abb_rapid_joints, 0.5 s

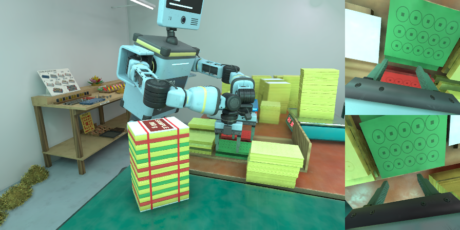R joints 94 36 -87 88 -105 83 -54, 535 -210 60, 1 -2 -100, 96 28 0, 76. L joints 102 -5 -100 54 -93 78 -14, 548 -47 61, -1 2 -100, -96 -27 0, 76. Torso joints 447. Base. Camera 862 -1055 464, -57 78 -27, 81 59 -2
T_ROB_R: MoveAbsJ [94.1,36.3,-86.8,87.6,-105.1,83.1,-54.3], vmax, fine, tool0;
T_ROB_R: g_MoveTo 76.1;
T_ROB_L: MoveAbsJ [101.6,-4.9,-99.8,53.9,-93.1,77.8,-14.2], vmax, fine, tool0;
T_ROB_L: g_MoveTo 75.7;
Set_torso [447.2];
Set_base [0.0,0.0,0.0];

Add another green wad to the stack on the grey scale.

T_ROB_R: MoveAbsJ [92.9,34.6,-87.4,87.4,-106.5,82.1,-52.5], vmax, fine, tool0;
T_ROB_L: MoveAbsJ [99.9,-9.4,-100.0,46.3,-93.3,77.0,-17.2], vmax, fine, tool0;
